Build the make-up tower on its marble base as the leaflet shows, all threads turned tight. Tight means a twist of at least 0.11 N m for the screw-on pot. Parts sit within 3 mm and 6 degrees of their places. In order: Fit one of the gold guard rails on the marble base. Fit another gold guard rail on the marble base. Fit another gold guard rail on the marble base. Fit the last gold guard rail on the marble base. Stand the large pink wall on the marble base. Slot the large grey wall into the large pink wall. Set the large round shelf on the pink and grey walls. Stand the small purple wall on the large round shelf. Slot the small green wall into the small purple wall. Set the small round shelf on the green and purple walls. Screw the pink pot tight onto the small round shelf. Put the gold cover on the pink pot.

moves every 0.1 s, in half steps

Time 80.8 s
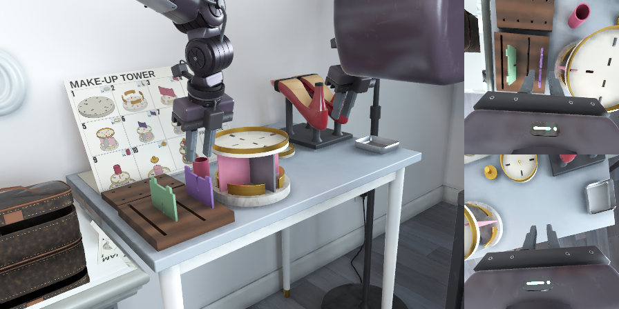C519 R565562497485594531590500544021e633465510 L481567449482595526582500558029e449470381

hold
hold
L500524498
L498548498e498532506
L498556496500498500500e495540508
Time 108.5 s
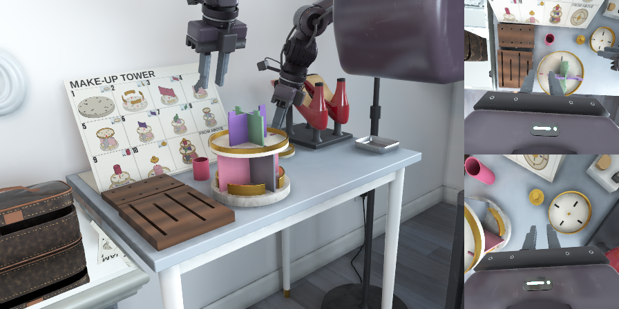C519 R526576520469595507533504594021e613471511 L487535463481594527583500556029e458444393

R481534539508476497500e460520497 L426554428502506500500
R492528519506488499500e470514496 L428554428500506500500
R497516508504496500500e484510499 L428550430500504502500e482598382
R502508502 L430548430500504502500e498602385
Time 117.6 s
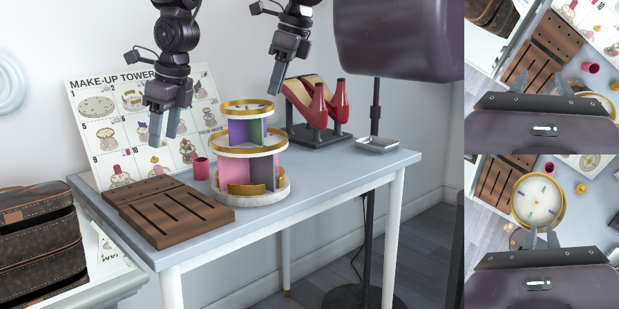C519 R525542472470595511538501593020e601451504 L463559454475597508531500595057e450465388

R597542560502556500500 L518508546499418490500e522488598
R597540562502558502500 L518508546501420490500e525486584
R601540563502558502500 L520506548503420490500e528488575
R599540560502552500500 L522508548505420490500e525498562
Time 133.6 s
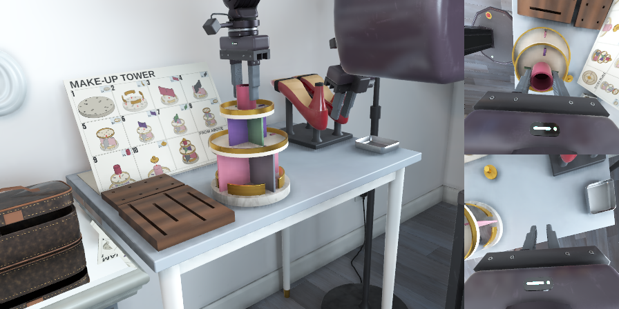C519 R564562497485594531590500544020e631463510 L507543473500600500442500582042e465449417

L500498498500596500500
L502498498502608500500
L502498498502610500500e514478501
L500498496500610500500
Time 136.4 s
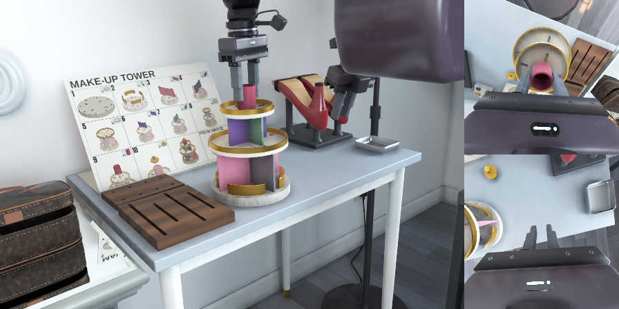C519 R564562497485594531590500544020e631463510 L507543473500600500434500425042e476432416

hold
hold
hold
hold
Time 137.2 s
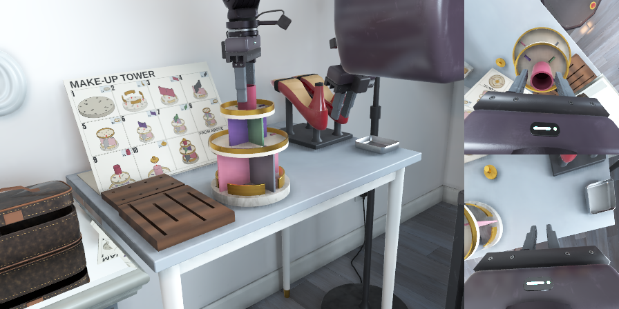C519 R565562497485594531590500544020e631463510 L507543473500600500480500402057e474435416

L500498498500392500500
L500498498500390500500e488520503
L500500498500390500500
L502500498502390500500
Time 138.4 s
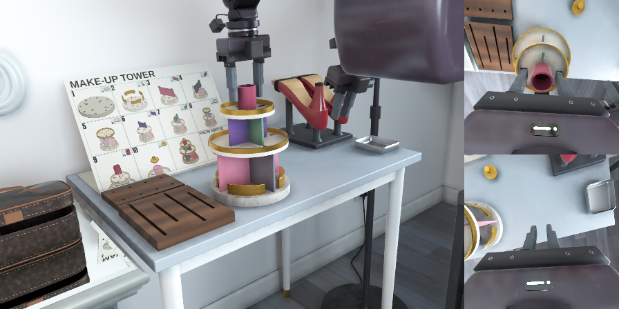C519 R564562497485594531590500544020e631463510 L507543473500600500575500566057e465449417

L500498498500390502500e505496506
L502498498500390502500
L502498498500390500500e504498504
L500500498502390500500e504494500
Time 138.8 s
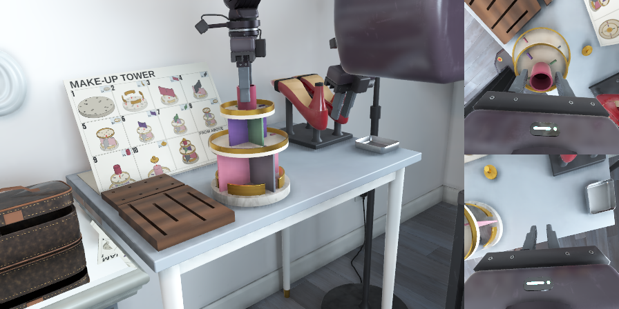C519 R564562497485594531590500544020e631463510 L507543473499600500501500600057e465449417

L500498498502392500500e502502502
L500498498500390500500e504498504
L500498498500406500500
L500500498500450500500
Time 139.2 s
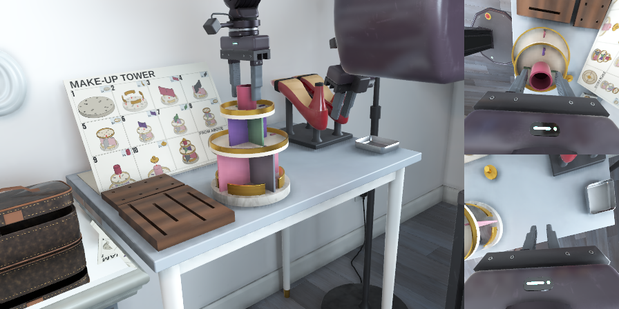C519 R565562497485594531590500544020e631463510 L507543473499600500435500576057e465449417

L500500496500486500500
hold
hold
L500498498500500500481
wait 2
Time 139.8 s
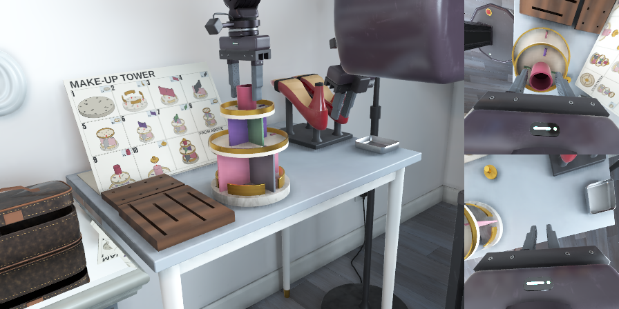C519 R565562497485594531590500544020e631463510 L507543473499600500433500574057e465449417

hold
hold
hold
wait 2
L502500498500518500494e504492502
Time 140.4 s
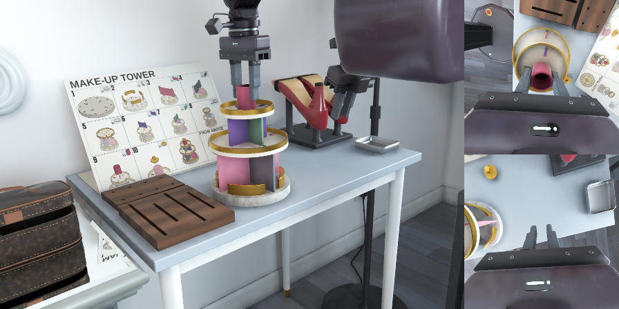C519 R564562497485594531590500544020e631463510 L507543473499600500433500574041e465449417

L502500498500560500500
L500500498500596500500
L500500498500608500500e512480499
L500500498500610500500
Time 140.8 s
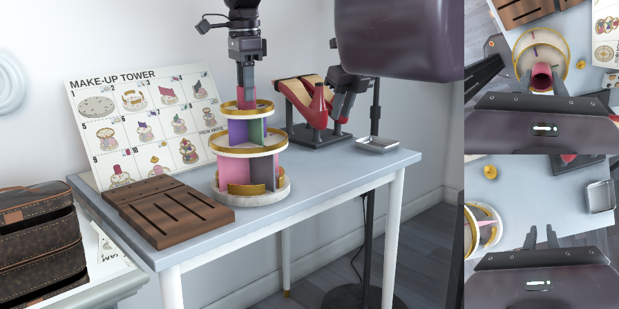C519 R564562497485594531590500544020e631463510 L507543473499600500488500599041e467445417

L500500498500610500500
L500500496500610500500e514478501
L500500496500610500500
L500500498500610500500
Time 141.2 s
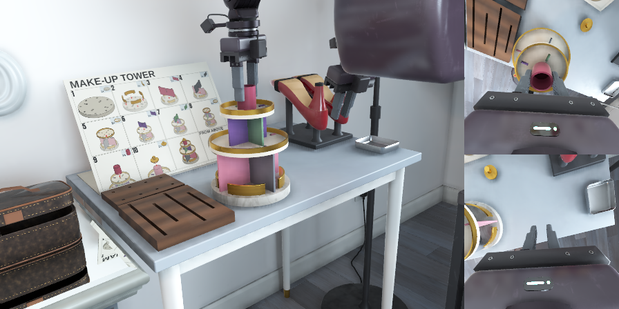C519 R564562497485594531590500544020e631463510 L507543473500600501566500575041e470441416

L500500498500610500500e518480503
L500500498500610500500
L500500498500610502500
L500500498500610502500
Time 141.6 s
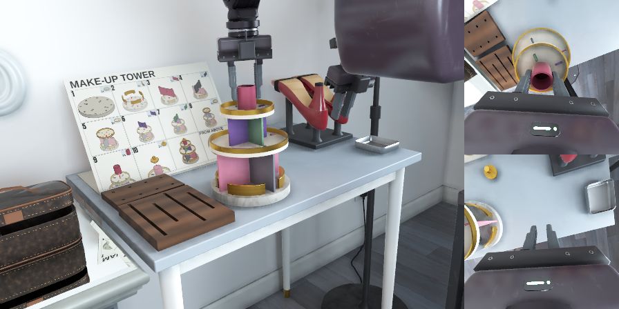C519 R565562497485594531590500544020e631463510 L507543473500600501600500502041e473436416

L500500498500608500500e508496503
L500500498500610500500e500506504
L500500498500610502500e500506506
L500500498500610502500e500506506
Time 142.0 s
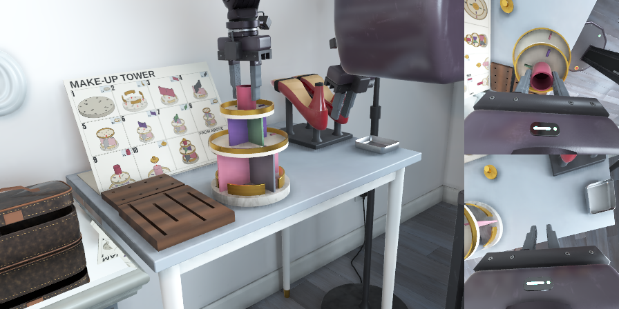C519 R564562497485594531590500544020e631463510 L507543473500600500569500427041e473435416

L498500498500610500500e500504504
L498500498500610500500
L500500498500610502500e503500506
L500500498500610502500
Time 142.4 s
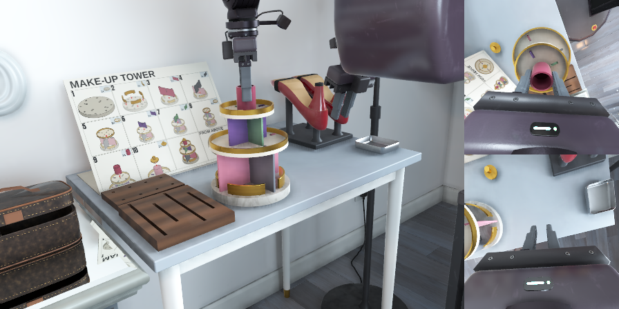C519 R565562497485594531590500544020e631463510 L507543473500600500492500400041e474435416

L500500498500610500500
L500500498500592500500
L500500498502550500500
hold
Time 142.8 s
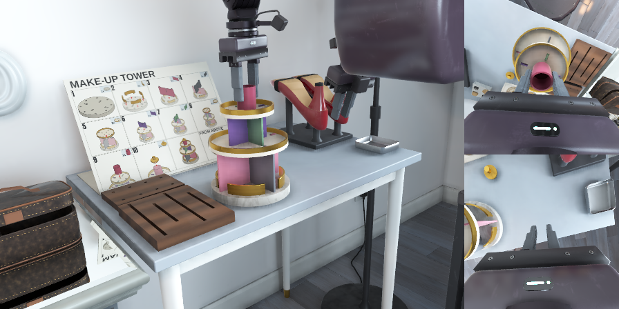C519 R565562497485594531590500544020e631463510 L507543473500600500435500424041e476433416

L500500498500502500500
hold
hold
L500500498502500500515
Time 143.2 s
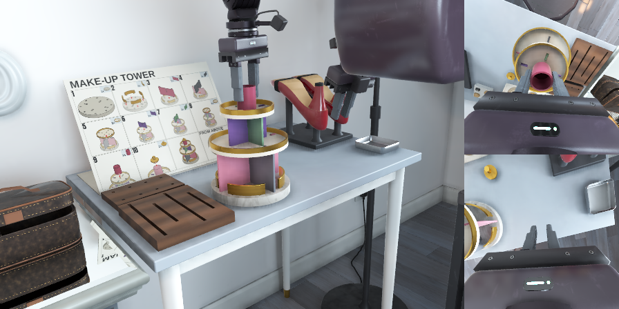C519 R565562497485594531590500544020e631463510 L507543473500600499434500425041e476433417

hold
hold
hold
hold
hold
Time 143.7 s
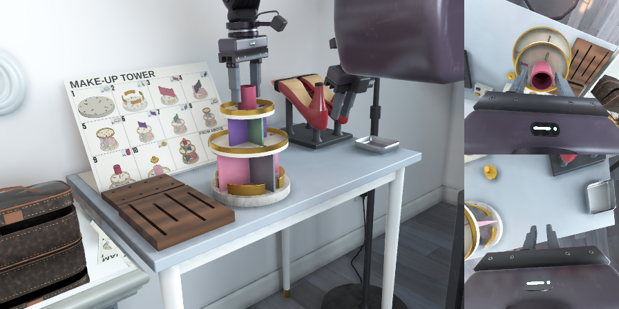C519 R564562497485594531590500544020e631463510 L507543473500600500434500425056e476433416

L500498498500482500500
L500498498500440500500
L500498498500404500500
L500498498500392500500
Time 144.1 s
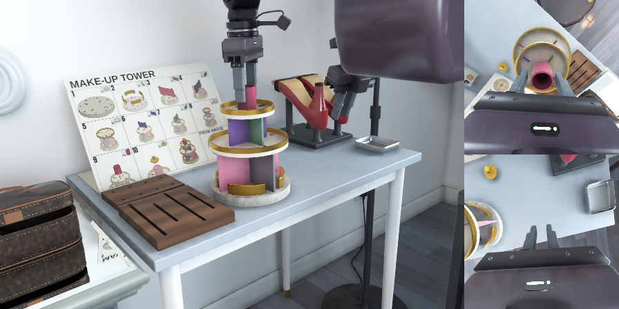C519 R565562497485594531590500544020e631463510 L507543473500600500469500405056e474435416

L500500498500390500500e484522503
L500500496500390500500
L500498496500390500500
L500498498502390500500
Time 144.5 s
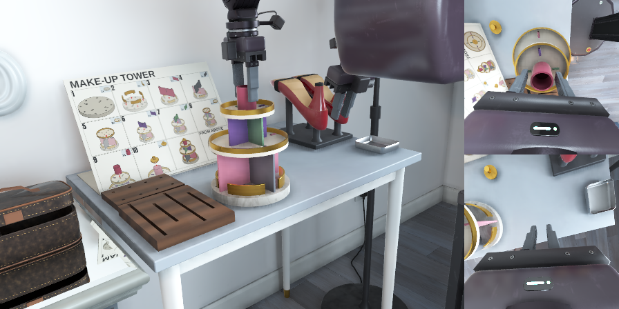C519 R565562497485594531590500544020e631463510 L507543473500600500550500413056e470440416

L500498498502390500500e492520505
L500500498500390500500
L500500498500390500500
L502500498500390500500
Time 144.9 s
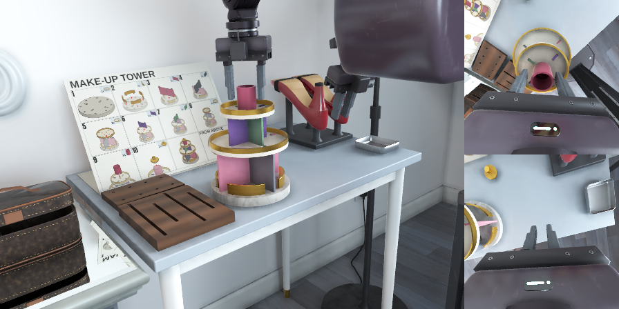C519 R565562497485594531590500544020e631463510 L507543473500600500595500469056e467445416

L500498496500392500500e494518505
L500498496500390500500
L502498498500390500500
L500500498500390500500e501508506
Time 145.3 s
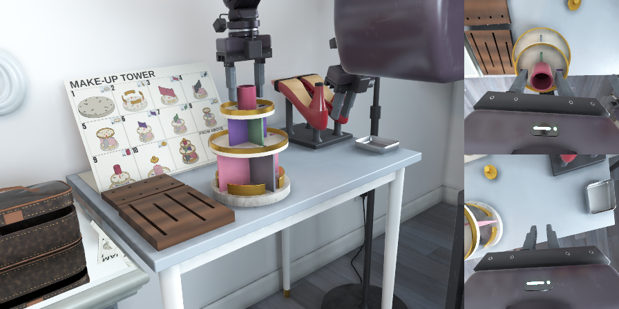C519 R565562497485594531590500544020e631463510 L507543473500600500582500558056e465450417

L500500498500390500500e506494502
L500498498500390500500
L500498498500390500500e504498504
L500500498500390500500e506494504
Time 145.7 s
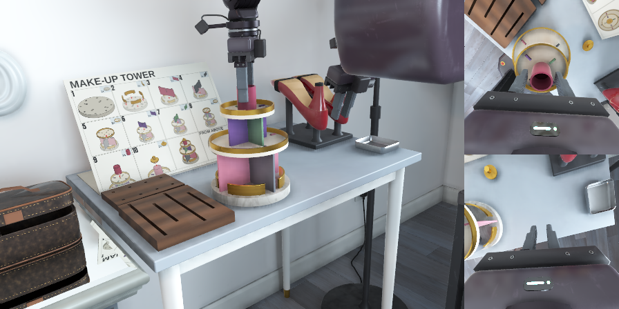C519 R564562497485594531590500544020e631463510 L507543473500600500512500599056e465449417

L500498498500390502500
L502498498500390500500e504498504
L500500498500408500500
L500500496500450500500
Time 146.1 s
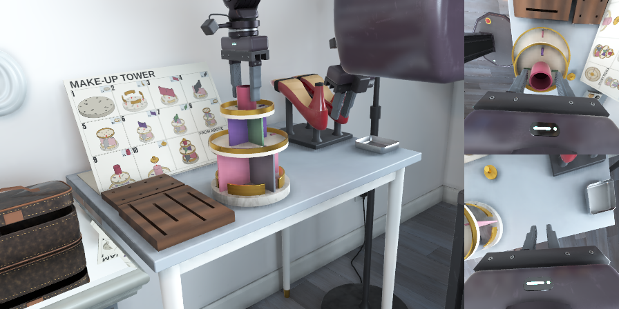C519 R564562497485594531590500544020e631463510 L507543473500600500444500583056e465449417

hold
L500498498
hold
L500498498500500500481
hold
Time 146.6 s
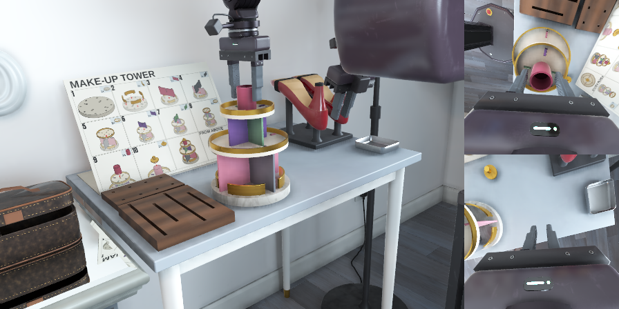C519 R564562497485594531590500544020e631463510 L507543473500600499433500574056e465449417

hold
hold
hold
hold
L500500498500518500495
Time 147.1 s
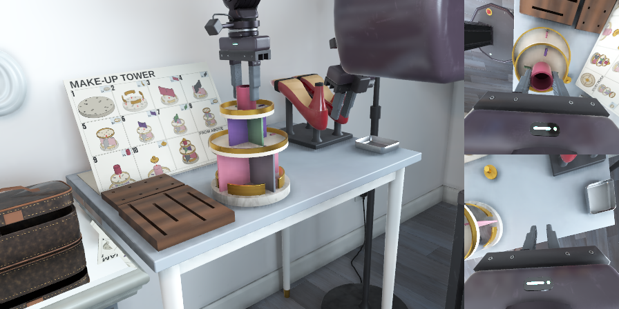C519 R564562497485594531590500544020e631463510 L507543473500600499433500574041e465449417

L500500498500560500500e508486501
L500500498500596500500
L502500498500608500500
L502500498500610500500e512478501
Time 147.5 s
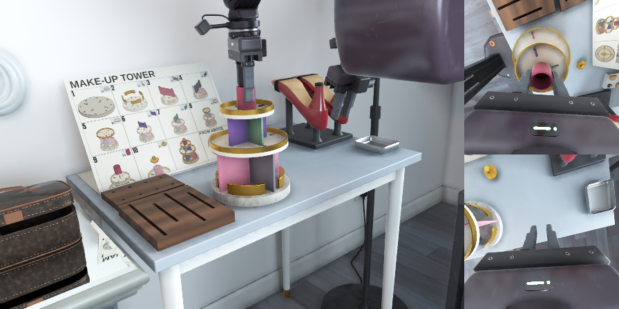C519 R565562497485594531590500544020e631463510 L507543473499600500488500599041e467446417

L500500496500610500500
L500500496500610500500
L500500496500610500500e516478501
L500500498500610500500
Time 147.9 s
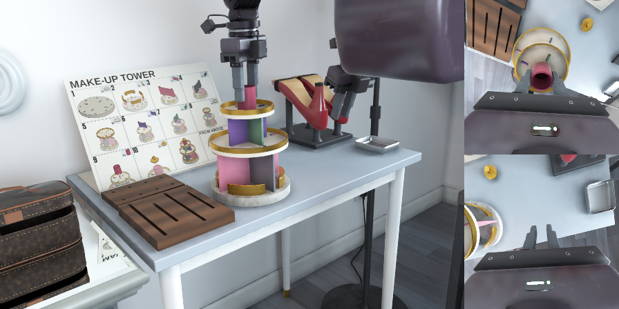C519 R564562497485594531590500544020e631463510 L507543473500600500566500575041e470441417

L500500498500610500500
L500500498500610500500e518478501
L500500498500610500500
L500500498500610500500e510490503
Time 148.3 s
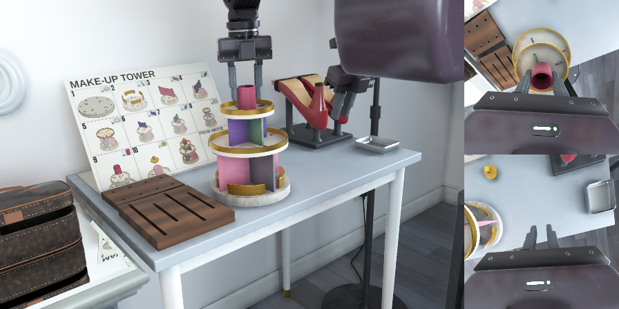C519 R565562497485594531590500544020e631463510 L507543473500600500600500502041e473436416

L500500498500610500500e504498502
L500500498500610500500e500504504
L500500498500610500500e500504504
L500500498500610500500
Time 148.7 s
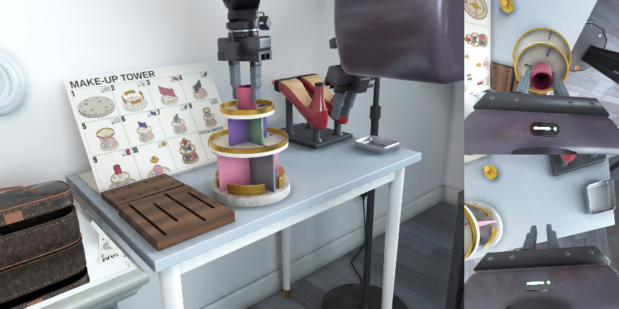C519 R564562497485594531590500544020e631463510 L507543473500600500569500427041e473436416

L500500498500610500500e502502504
L500500498500610500500e500504504
L500500498500610500500e498506504
L500500498500610500500
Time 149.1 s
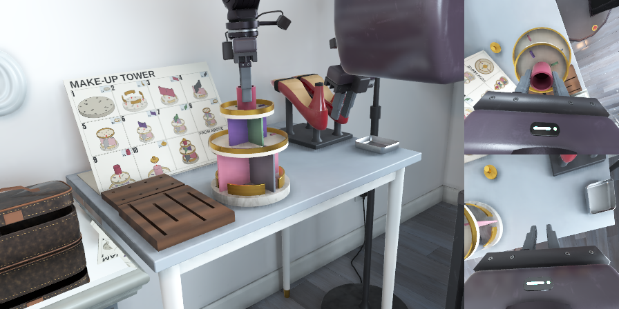C519 R565562497485594531590500544020e631463510 L507543473500600500493500400041e474435416

L500500498500610500500
L500500498500594500500
L500498498500554500500
hold
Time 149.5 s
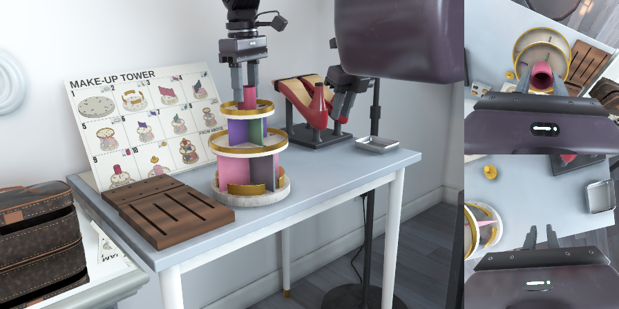C519 R565562497485594531590500544020e631463510 L507543473500600499436500423042e476433416

hold
L500498498500504500515
hold
hold
hold
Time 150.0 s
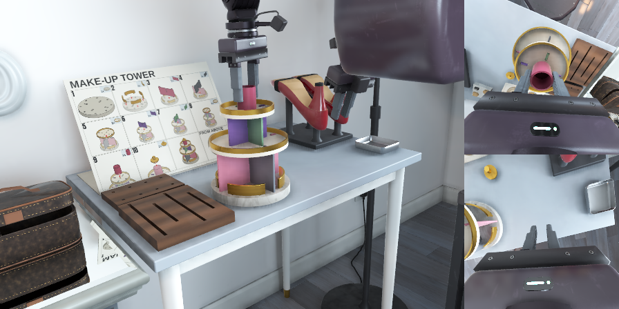C519 R565562497485594531590500544020e631463510 L507543473500600499435500424050e476433416

hold
hold
hold
hold
R475506508500498502516 L500470496
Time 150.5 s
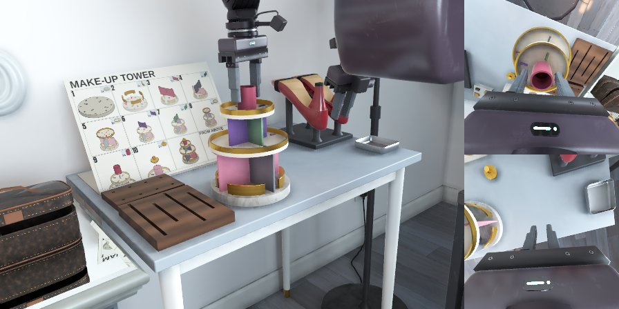C519 R565562497485594531590500544020e631463510 L507543473500600499434500425056e476432416

R448512522502492502500 L500438496500498500500
R423518532502484500500 L493410491500492500500
R404522538502478500500 L482404480498480498500
R394524541504474502500e436514503 L461444465498454496500
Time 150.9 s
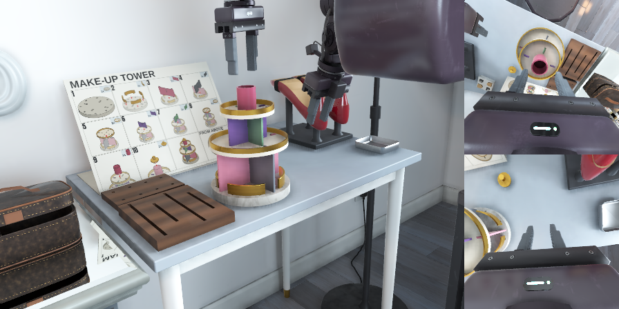C519 R549567504481594530585500553036e621466511 L505526471501600499440500420056e477426407

R392524543504470504500e436512499 L446494451497430492500
R394526543504470504500 L444524453497418490500e434550452
R396526544504470504500 L451534458497416490500e427574458
R400528542504472504500 L459536464499418490500e434578452
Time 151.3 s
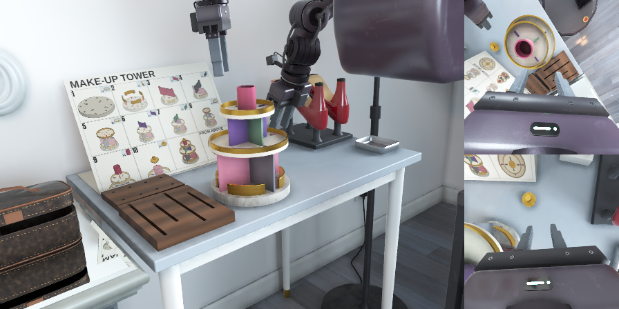C519 R525573514473592527571500570036e606469510 L494529462508600500494500400056e463436394

R410528539504476502500 L463534467501418490500e452564446
R425524530502482502500 L464530469503418490500
R444522521502488504500 L466528469505418492500e469562437
R469520513 L464530471505418492500e473568436
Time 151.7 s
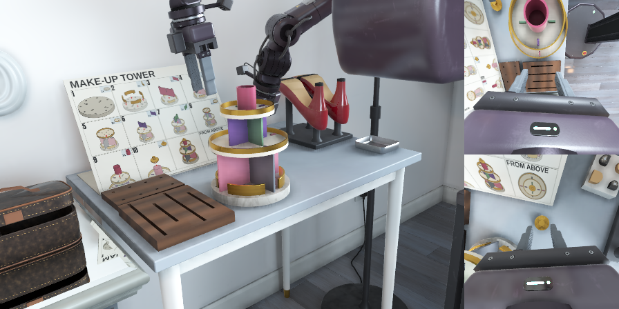C519 R508579521468592524560500580036e594475507 L485536455513599509554500416056e454450380

R487518507500498502500 L462528473507418493500
R498512504 L462528473508418495500
R502504500500500500500 L462530471508418497500
L458530470508418497500
